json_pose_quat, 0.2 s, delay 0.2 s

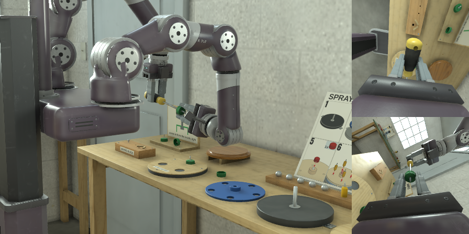R 415 8 200, -1 99 17, 21 -17 96, 29. L 412 163 228, -1 11 -99, 100 1 -1, 33. Base. Camera -526 -1237 447, 58 80 -17, 81 -59 1
{"right": {"position": [0.415, 0.008, 0.200], "rotation": [0.086, -0.066, -0.640, -0.760], "gripper": 0.029}, "left": {"position": [0.412, 0.163, 0.228], "rotation": [0.042, -0.704, -0.708, -0.033], "gripper": 0.033}, "base": [0.000, 0.000, 0.000]}

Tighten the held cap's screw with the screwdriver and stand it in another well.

{"right": {"position": [0.415, 0.007, 0.200], "rotation": [-0.202, 0.173, -0.620, -0.738], "gripper": 0.019}, "left": {"position": [0.412, 0.170, 0.234], "rotation": [0.041, -0.702, -0.710, -0.035], "gripper": 0.000}}
